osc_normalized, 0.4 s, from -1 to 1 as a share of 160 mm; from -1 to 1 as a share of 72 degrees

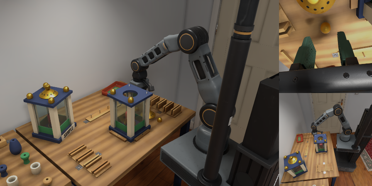R 494 72 875, -1 1 -100, -15 99 1, 42. Base. Camera -392 776 1516, 69 -55 -48, -61 -79 2

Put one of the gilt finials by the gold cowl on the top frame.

[0.003, -0.009, -0.179, 0.000, 0.000, 0.000, 0.10, 0.000, 0.000, 0.000]
